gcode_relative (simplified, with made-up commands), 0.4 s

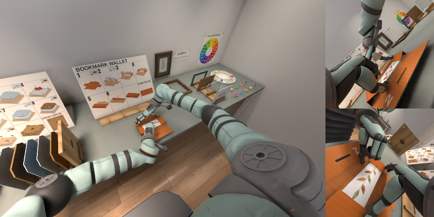R 525 -237 8, -4 2 -100, 0 100 2, 81, tips 13 -31 88, 18 110 90, 4 111 91. L 465 -219 21, 50 -25 -83, -74 37 -56, 0, tips 14 -21 102, 16 -27 66, 5 -30 61. Base. Camera 123 -46 579, 57 -41 -72, -53 -85 6

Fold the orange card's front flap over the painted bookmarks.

T1 G91 G1 X-0.7 Y1.3 Z-0.8
T1 M100 (thumb) -1.4 1.2 1.0
T2 G91 G1 X0.0 Y0.0 Z0.0 A0.0 B0.0 C0.0 S3.0
